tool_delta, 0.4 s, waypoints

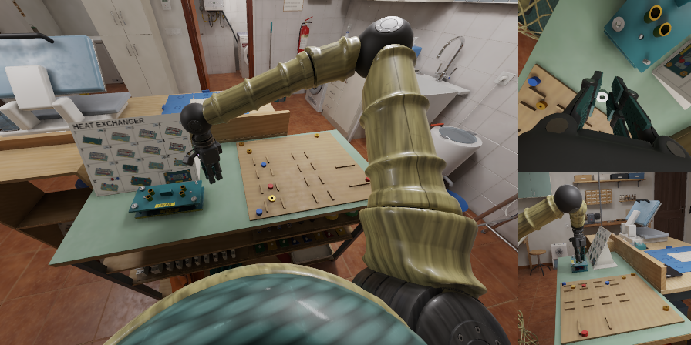R -172 474 449, 2 100 0, -61 1 79, 19. Base. Head -19 46. Camera 597, 0 72 70, 100 0 0

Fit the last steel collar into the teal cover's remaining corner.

R580559506499501498491 B500500500
